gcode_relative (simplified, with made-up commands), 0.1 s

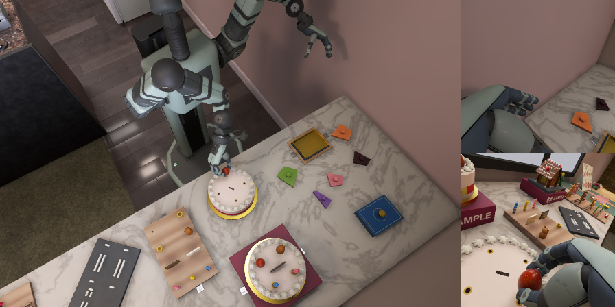R 435 -119 148, 43 6 -90, 13 -99 0, 21, tips 13 22 104, 20 55 105, 5 57 105, -9 36 47. L 335 451 264, 59 -48 -65, -52 -84 15, 81, tips 13 10 103, 18 -89 104, 3 -89 105, -11 -90 102. Base. Camera 799 -333 1133, -37 25 -90, 64 77 -5

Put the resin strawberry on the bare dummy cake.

T1 G91 G1 X0.3 Y0.1 Z-0.6 A0.0 B0.0 C0.0 S6.1
T2 G91 G1 X0.6 Y-0.7 Z0.1
